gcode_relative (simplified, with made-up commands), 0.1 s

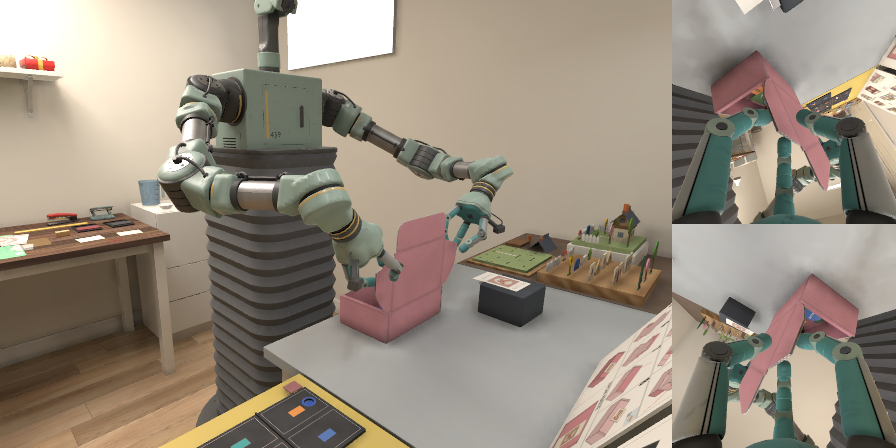R 574 -141 971, -4 71 -71, -100 -5 0, 33, tips 0 -25 147, 21 12 147, -22 13 147. L 572 142 970, -3 -71 -71, 100 -5 0, 34, tips 0 25 147, 21 -13 146, -22 -12 146. Base. Camera 1034 -722 1236, -69 69 -22, 70 71 1

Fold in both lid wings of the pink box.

T1 G91 G1 X0.0 Y0.0 Z0.0 A0.0 B0.0 C0.0 S23.1
T2 G91 G1 X0.0 Y0.0 Z0.0 A0.0 B0.0 C0.0 S24.6
